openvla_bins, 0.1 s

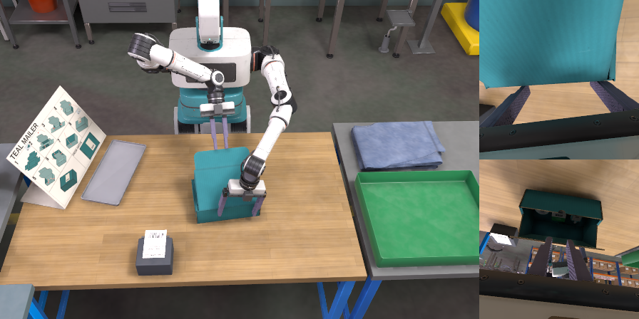R -72 -52 1788, 10 99 7, 99 -10 13, 30. L -9 200 1753, -23 68 69, 96 4 28, 124. Base. Camera 1491, 2 -67 -74

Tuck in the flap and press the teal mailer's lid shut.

128 133 134 129 128 128 59 128 128 128 128 128 128 247 128 128 128
